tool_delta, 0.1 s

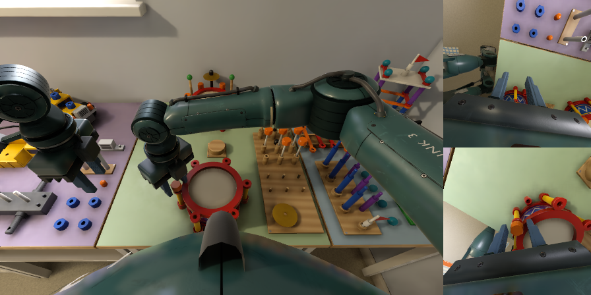R -116 435 264, 2 100 0, 64 -1 77, 40. L -272 357 232, -1 100 1, -1 -1 100, 36. Base. Head 0 48. Camera 545, 0 74 67, 100 0 0

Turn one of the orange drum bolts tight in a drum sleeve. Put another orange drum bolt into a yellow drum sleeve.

R500500499500500500500 L500500500500500500500 B500500500
